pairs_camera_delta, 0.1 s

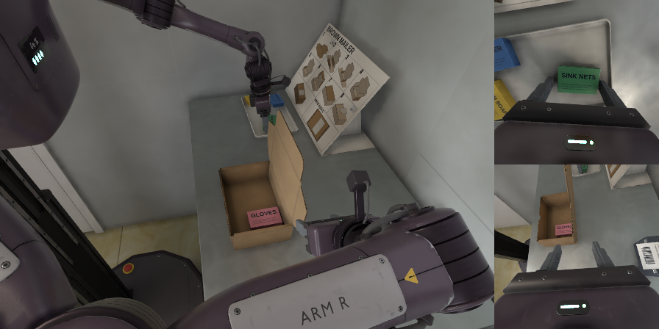R 134 111 543, -16 1 99, 98 -11 16, 60. L 73 -160 1055, 19 70 69, -4 71 -71, 89. Base. Camera 1456, -2 -70 -71

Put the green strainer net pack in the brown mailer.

R: position x=+0 y=+0 z=+0 rotation rx=+0.1 ry=+0.0 rz=+0.0 | L: position x=+0 y=+0 z=+0 rotation rx=+0.2 ry=+0.3 rz=-0.2 grip=-23 | base forward=+0 left=+0 turn_left=+0.0
